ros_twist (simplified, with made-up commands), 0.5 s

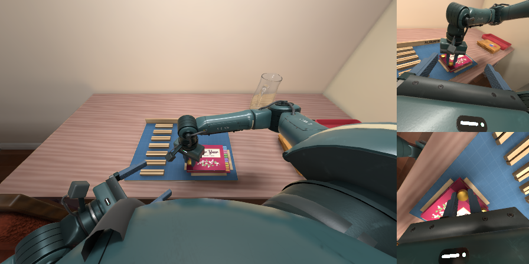R 384 -139 832, 1 0 -100, 84 55 1, 24. L 295 3 983, 32 -93 -20, -95 -33 1, 110. Base. Head -27 46. Camera 101 -36 1332, 62 -31 -72, -45 -89 0

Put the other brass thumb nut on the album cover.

right_twist: {linear: {x: 0.000, y: 0.000, z: -0.007}, angular: {x: 0.00, y: 0.00, z: -0.19}}
right_gripper: {position: 0.022}
left_twist: {linear: {x: 0.000, y: 0.000, z: 0.000}, angular: {x: 0.00, y: 0.00, z: 0.00}}
left_gripper: {position: 0.110}
cmd_vel: {linear: {x: 0.000, y: 0.000}, angular: {z: 0.000}}
head: {pan: 0.00, tilt: 0.00}
